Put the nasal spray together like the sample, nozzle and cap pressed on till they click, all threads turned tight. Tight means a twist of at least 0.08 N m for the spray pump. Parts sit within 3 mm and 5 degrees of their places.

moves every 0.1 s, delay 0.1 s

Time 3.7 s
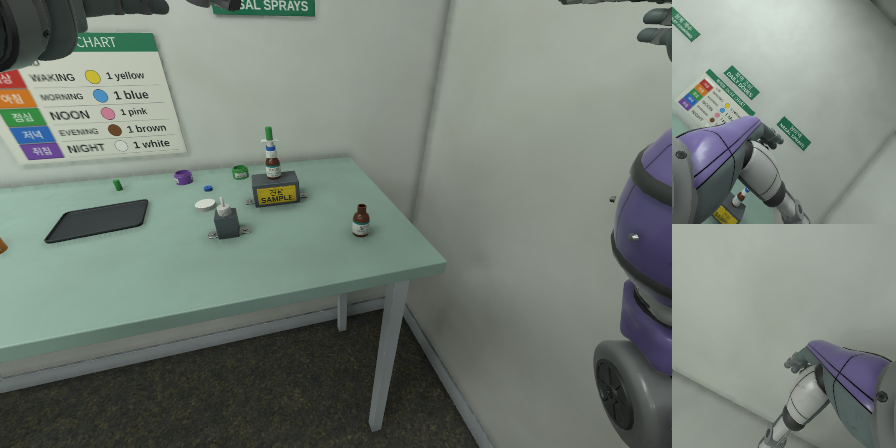C533 R572491338480493598598504520096t515488623i521606624m504606625r487607622e575566280 L468489326566504575572525435096t515512623i521394624m504394625r487393622e397542278 E505532

hold
E510501
E535503
E569507
E599510
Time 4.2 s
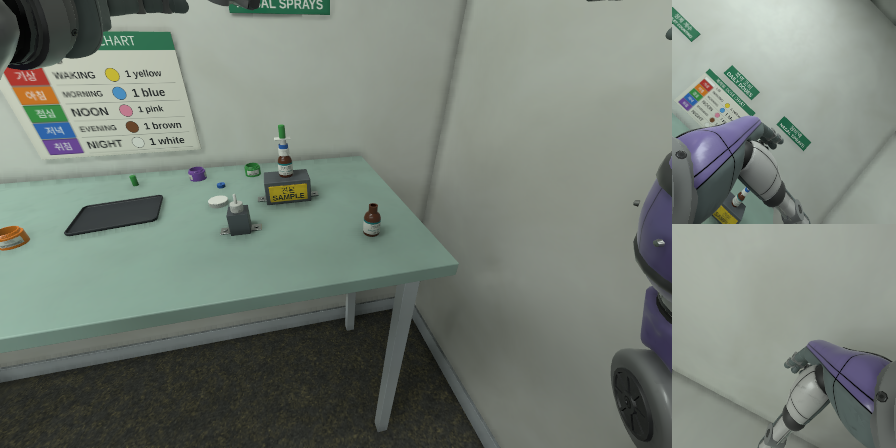C533 R580491332487493599599504513096t515488623i521606624m504606625r487607622e579566274 L475489328571504570567525430096t515512623i521394624m504394625r487393622e401541286 E509533

E613511
E608510
E584508
hold
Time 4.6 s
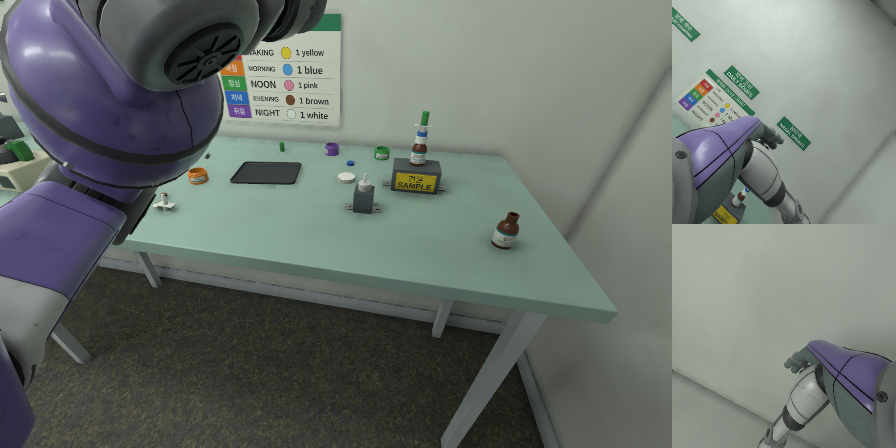C536 R620490283535493593594504465096t515488623i521606624m504606625r487607622e592565231 L526488328596504528527525407096t515512623i521394624m504394625r487393622e441540326 E537536

hold
hold
hold
hold
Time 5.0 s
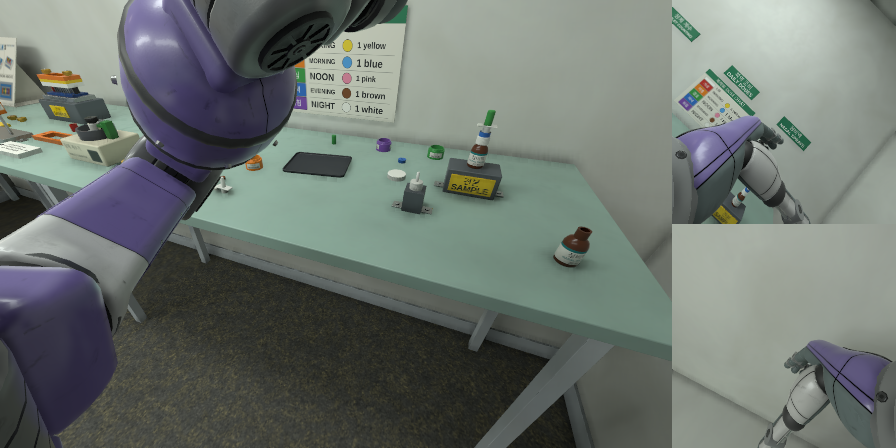C536 R624489273542493590591504458096t515488623i521606624m504606625r487607622e593565224 L534488325598504521519525405096t515512623i521394624m504394625r487393622e449540330 E542536

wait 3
Ri498500500m500487500r500495501
Ri496500500m500461491r500472499
Ri495500500m501444468r501440477
Rm502455454r502443452
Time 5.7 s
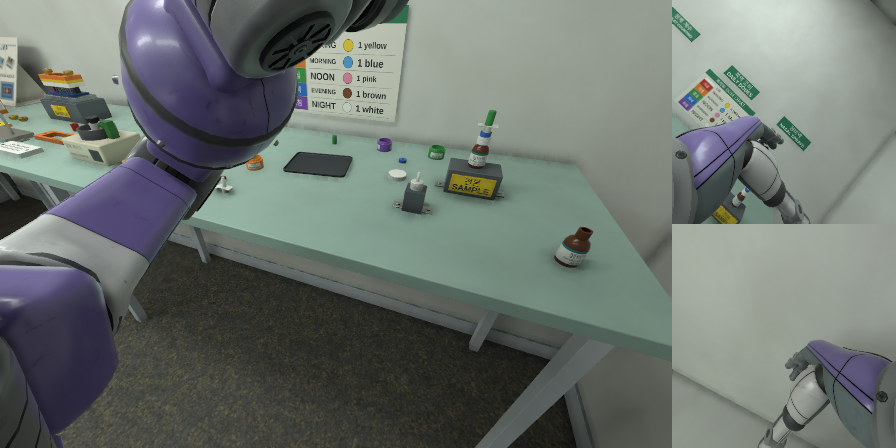C536 R624489273542493590591504458082t515488623i517606624m504565614r484571618e592565224 L534488325598504521519525405096t515512623i521394624m504394625r487393622e449540330 E542536

Ri498500500m502479461r506470452
Rr502493470
Rr500499489
Rr500500495
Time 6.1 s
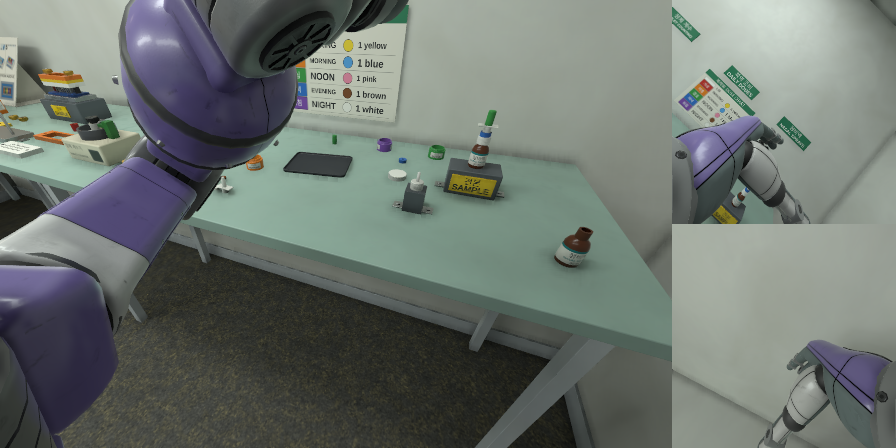C536 R624489273542493590591504458072t515488623i515605624m506544575r490540569e593565224 L534488325598504521519525405096t515512623i521394624m504394625r487393622e449540330 E542536

hold
Li501500500r500505501
Lm501500500r500528499
Li502500500m502500500r501560478
Lr502557452
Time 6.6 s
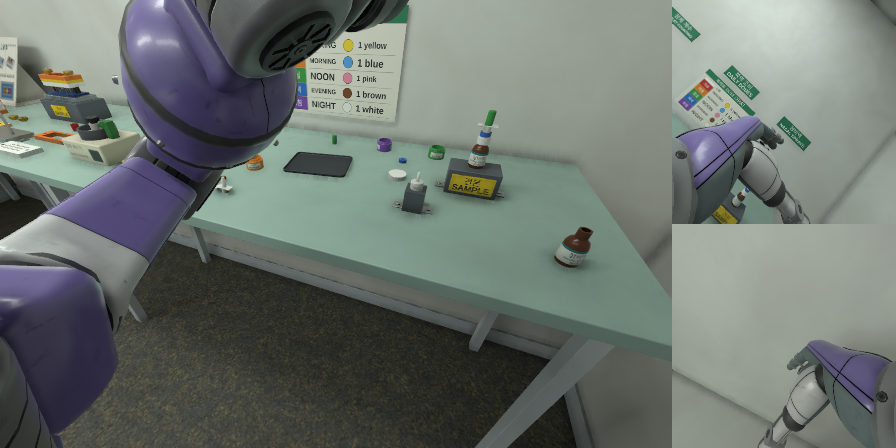C536 R624489273542493590591504458072t515488623i515606624m506544575r490541566e593565224 L534488325598504521519525405096t515512623i522395624m504394625r487404623e449540330 E542536

Lr505532448
Lr502507472
Lr500501492
Lr500500496
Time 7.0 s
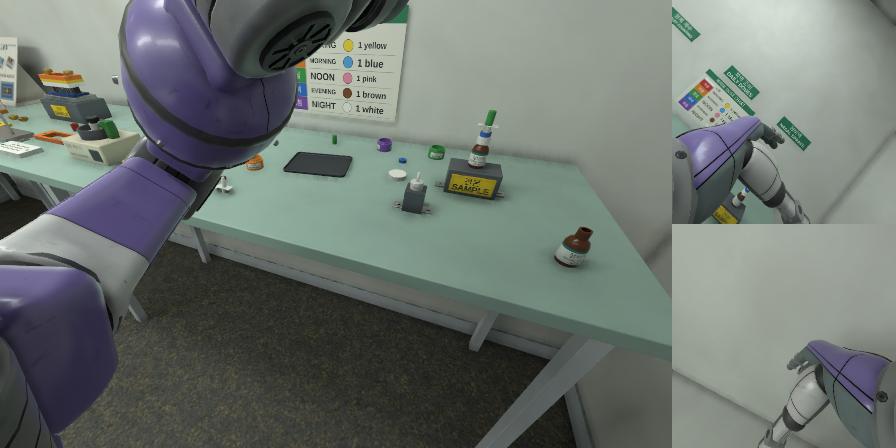C536 R624489273542493590591504458072t515488623i515606624m506544575r490541566e593565224 L534488325598504521519525405096t515512623i523394624m506394625r490460570e449540330 E542536

R500499500 L500499500
R500494499e491499511 L500495499e511505500
R499488499e482495519 L499488499e520507498
R499482500e479489520 L499482500e523504496
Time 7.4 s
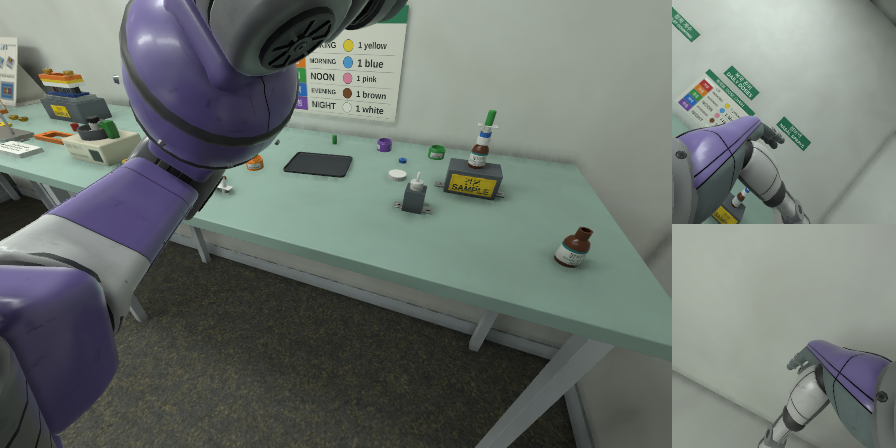C536 R625489273542493590591504458072t515488623i515606624m506544575r490541566e589565229 L534487325598504521519525405096t515512623i523394624m506394625r490460566e453543330 E542536

R499476500e479482519 L499476500e523497495
R500472499e480476519 L500472499e524492494
R500470500e482473518 L500471499e524488494
R500474500e485476513 L500475500e518488494
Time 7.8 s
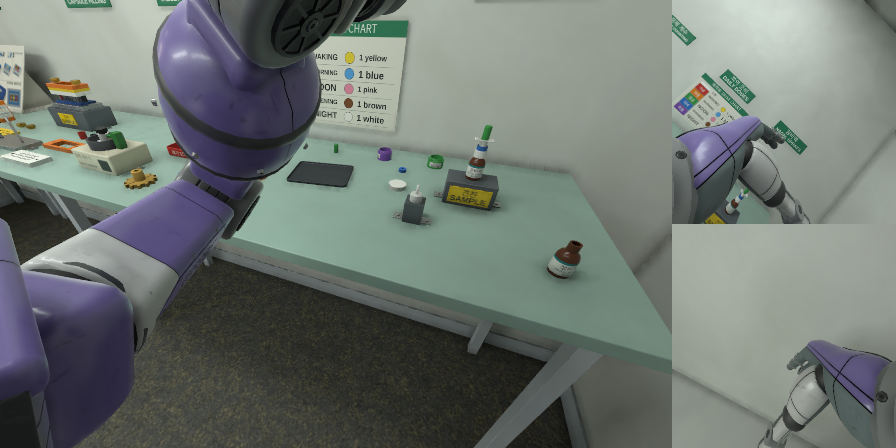C536 R626487274542493590591504458072t515488623i515606624m506544575r490541566e583564238 L535486326598504520519525405096t515512623i523394624m506394625r490460566e465548329 E542536

R500475500501500499500e486477510 L500475500501500499500e514487494
R500479500e488480507 L500479500e511488494
R499479500e489479507 L500479500e512487494
R500481500e490480506 L501481500e510487494
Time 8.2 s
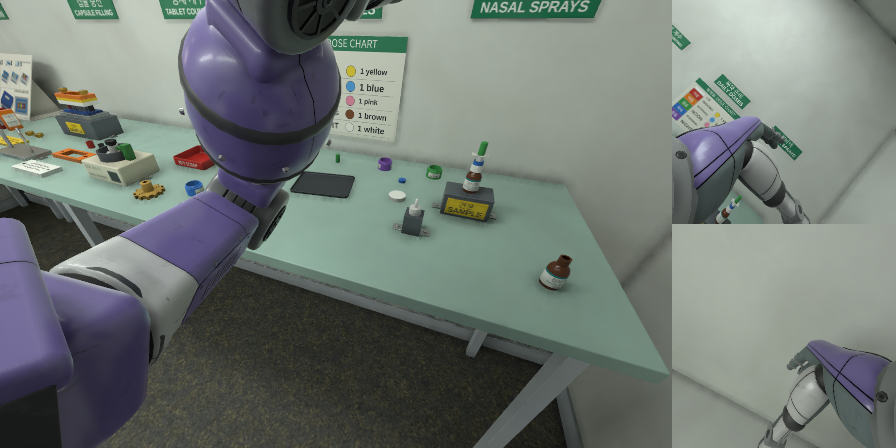C536 R627486276542492591591503458072t515488623i515606624m506544575r490541566e579564243 L536485328598503521519525405096t515512623i523394624m506394625r490460566e471552328 E542536

R500480500e489479506 L500480500e510486494
R500480500e488478506 L500480500e510486493
R500480500e488478506 L500480500e511486492
R500480500e487478506 L500480500e512486491
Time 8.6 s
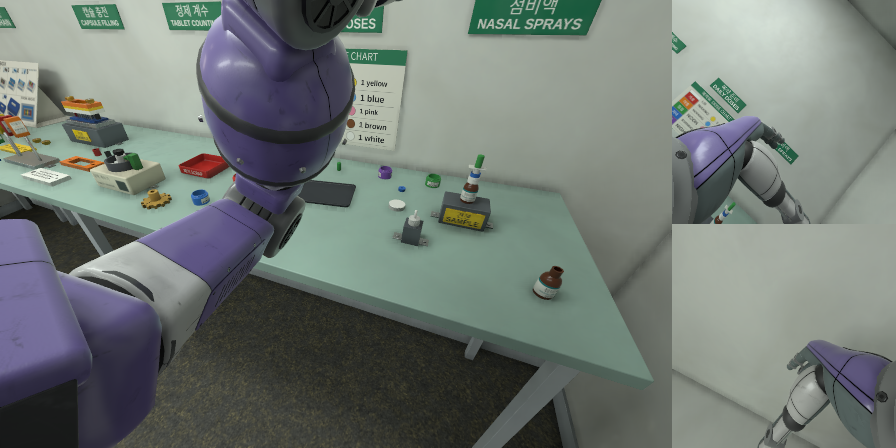C536 R628486277542492590591503458072t515488623i515606624m506544575r490541566e575563247 L538484329598503521519526405096t515512623i523394624m506394625r490460566e477555327 E542536

R500481500e486478506 L500481500e512488490
R500483501e484479506 L501483501e513490489
R501486501e482481505 L501485501e513493487
R501493501499500501500e480486504 L502492501499500501500e512499484
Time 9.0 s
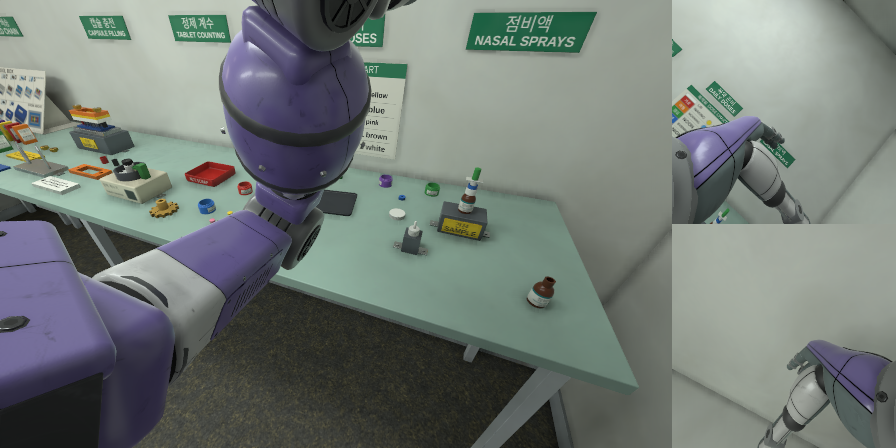C536 R630486279542492590591503458072t515488623i515606624m506544575r490541566e571563251 L539485331598503521519525405096t515512623i523394624m506394625r490460566e484559324 E542536

R501500502e484493504 L501499501e511503487
R501502501 L501502501e507504494
hold
hold
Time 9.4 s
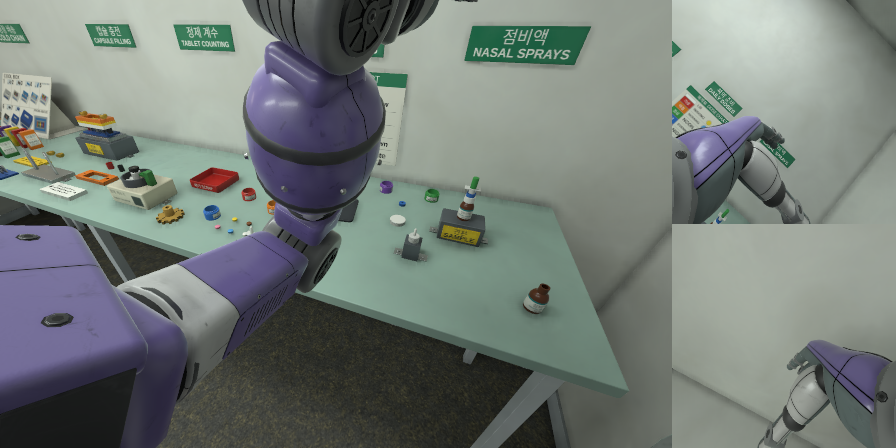C536 R631491281542494591591504458072t515488623i515606624m506544575r490541566e567566253 L541489333598505520519525405096t515512623i523394624m506394625r490460566e487565322 E542536

hold
hold
B502504504
B505509510
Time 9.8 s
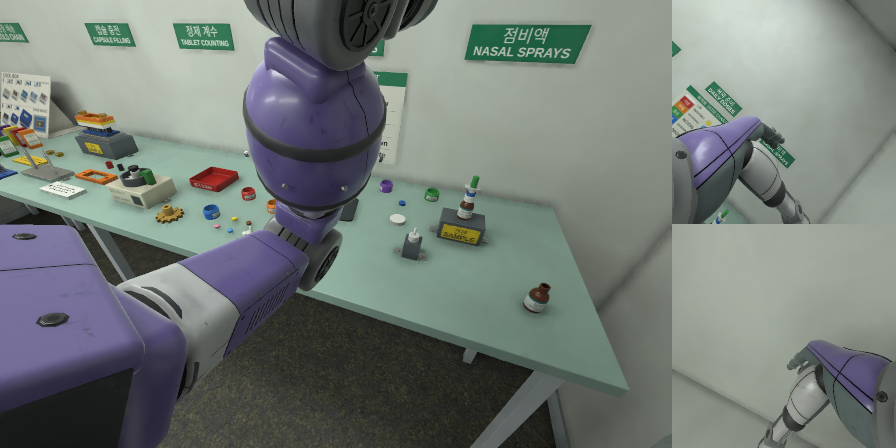C536 R631490281542493591591504458072t515488623i515606624m506544575r490541566e568565253 L541488333598504521519525405096t515512623i523394624m506394625r490460566e488564322 E542536

B508516516
B510521521
B513526526
B515530531
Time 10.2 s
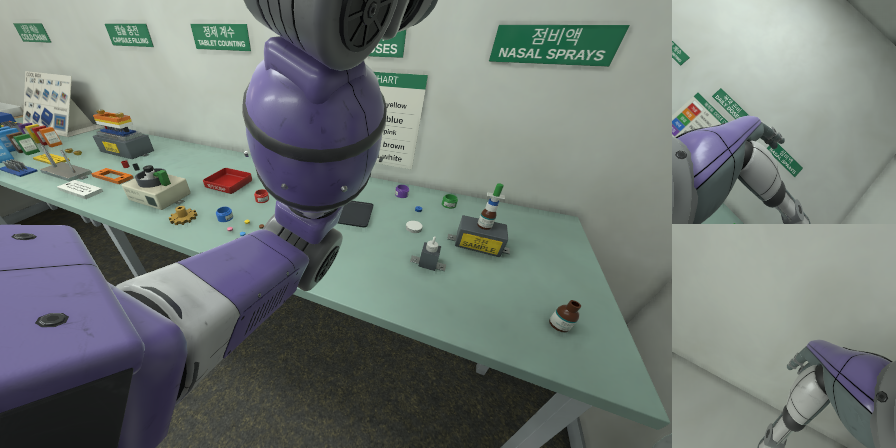C536 R631490281542493591591504458072t515488623i515606624m506544575r490541566e568565254 L541488333598504521519525405096t515512623i523394624m506394625r490460566e488564322 E542536

B516533534
B517536536
B517538538
B517538538
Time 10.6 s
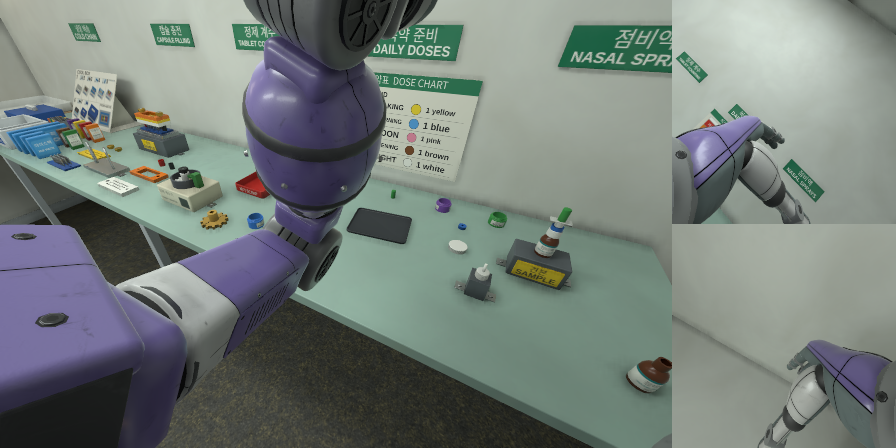C536 R631490281542493591591504458072t515488623i515606624m506544575r490541566e567565253 L541488333598504521519525405096t515512623i523394624m506394625r490460566e487564322 E542536

B517537538
B517536537
B516534535
B515530531
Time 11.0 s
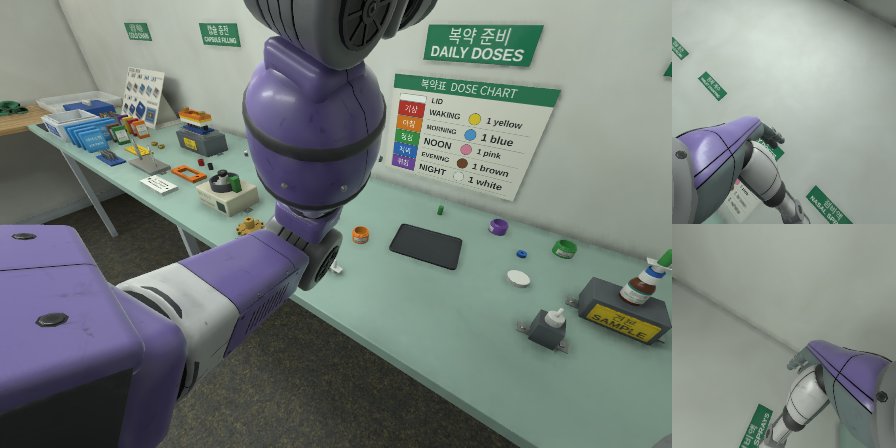C536 R631490281542493591591504458072t515488623i515606624m506544575r490541566e568565253 L541488333598504521519525405096t515512623i523394624m506394625r490460566e488564322 E542536

B513526527
B510521521
B507515516
B505510511
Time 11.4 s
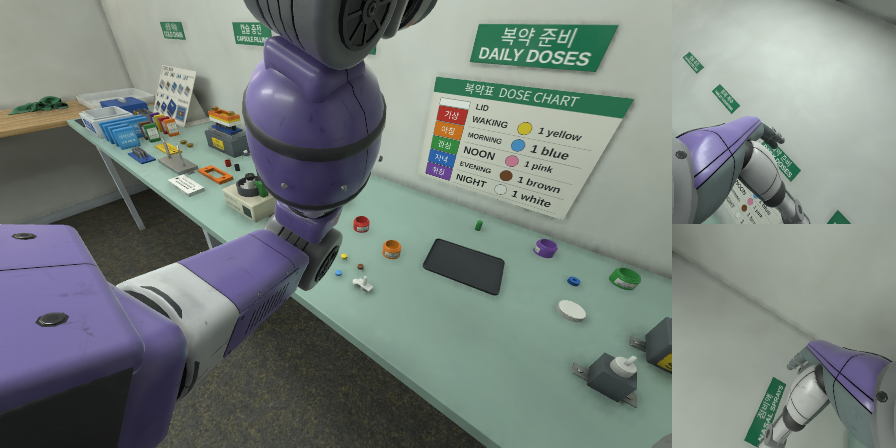C536 R631490281542493590591504458072t515488623i515606624m506544575r490541566e568565253 L541488333598504520519525405096t515512623i523394624m506394625r490460566e488564322 E542536

hold
hold
hold
hold
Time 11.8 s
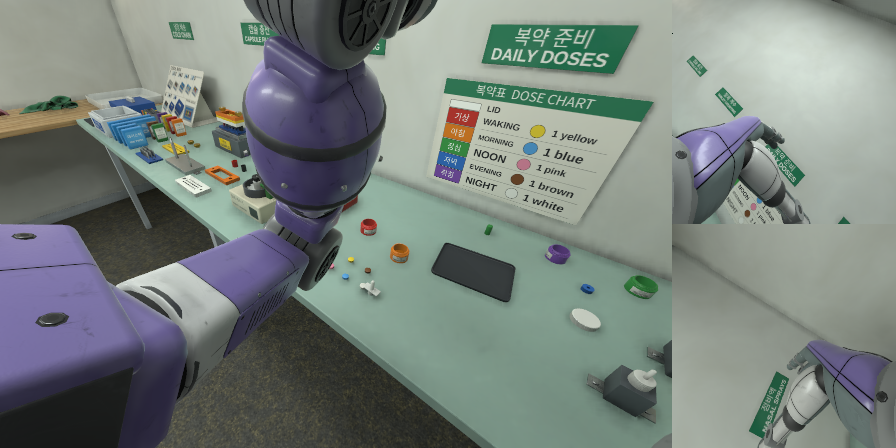C536 R631490281542493591591504458072t515488623i515606624m506544575r490541566e567565254 L541488333598504521519525405096t515512623i523394624m506394625r490460566e487564322 E542536

hold
hold
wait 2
E493501
E472505
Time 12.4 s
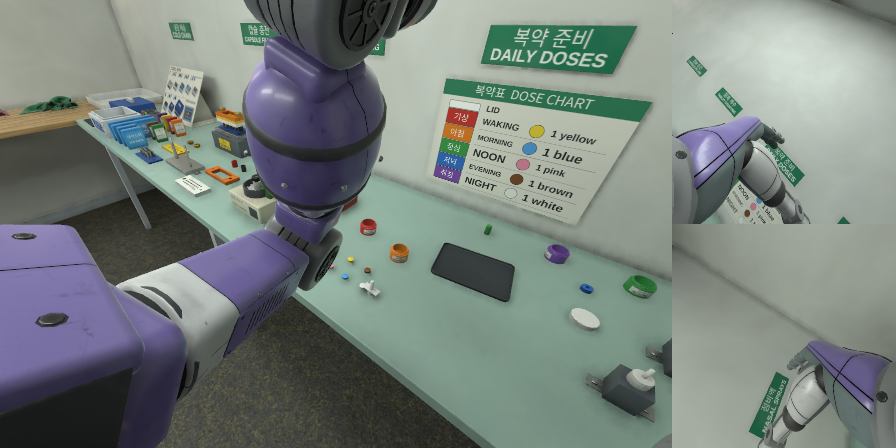C536 R631490281542493591591504458072t515488623i515606624m506544575r490541566e568565253 L541488333598504521519525405096t515512623i523394624m506394625r490460566e488564322 E542536

E440512
E405519
E377524
E361527
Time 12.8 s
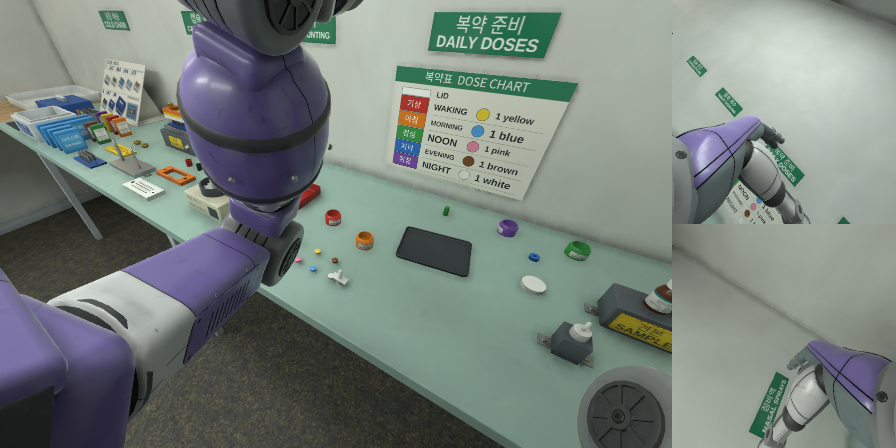C539 R613489313518493598598504483072t515488623i515606624m506544575r490541566e559564270 L512487340589504545542525413096t515512623i523394624m506394625r490460566e464563316 E527539

E358527
E370525
E396520
E433513
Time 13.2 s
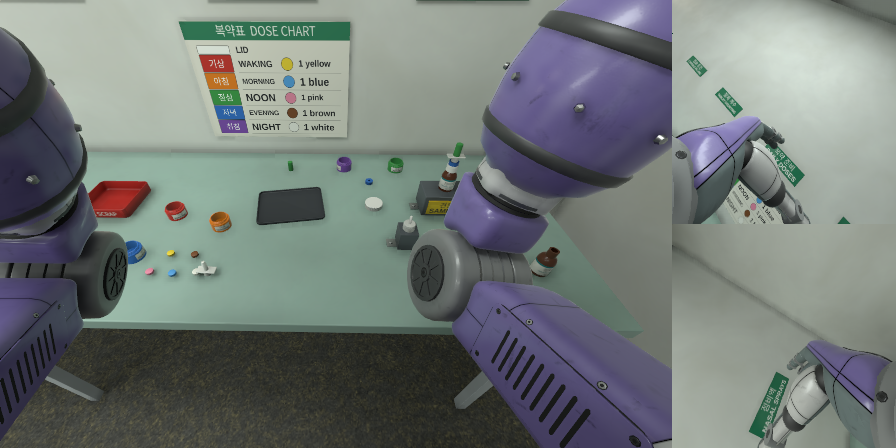C545 R548486362461493592592504539072t515488623i515606624m506544575r490541566e525562296 L448485329550504586583525450096t515512623i523394624m506394625r490460566e421560283 E494545

hold
hold
hold
hold
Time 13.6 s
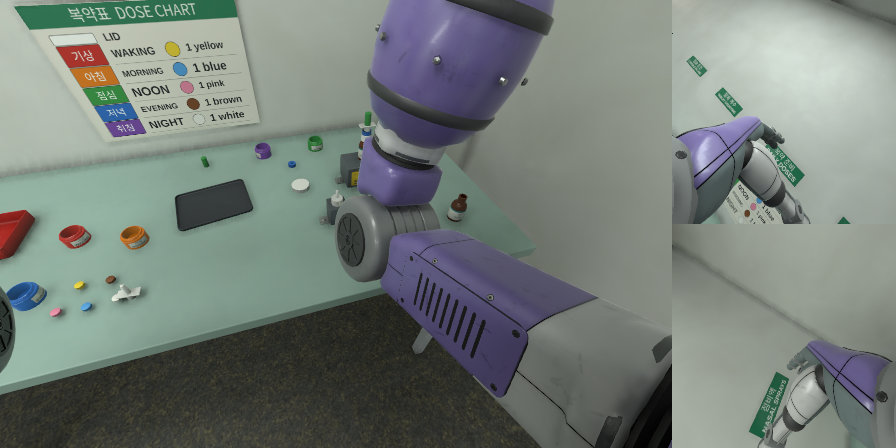C547 R524485368446493584584504555072t515488623i515606624m506544575r490541566e513561300 L432484319535504594590525465096t515512623i523394624m506394625r490460566e413560269 E484547

hold
hold
R503507499499501499500t500501500i500499500e509507501 L504506503497502501500t500499500i500503501m500501500
R507516497498501498500t500506502i500494502e520515502 L509513506494503501500t500494501i500510501m500507500
R512525495496502498500t500511501i500489501e530523502 L514521510491505502500t500489501i500514501m500512500
